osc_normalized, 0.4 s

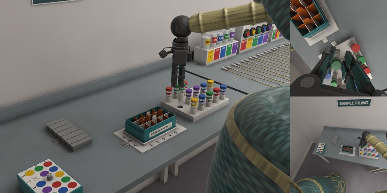R 757 -238 149, 0 0 -100, 85 -53 0, 27. Base. Camera -213 491 669, 77 -46 -44, -50 -87 3

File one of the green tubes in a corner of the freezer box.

[-0.175, 0.228, 0.346, 0.005, -0.003, 0.002, 0.62, 0.000, 0.000, 0.000]
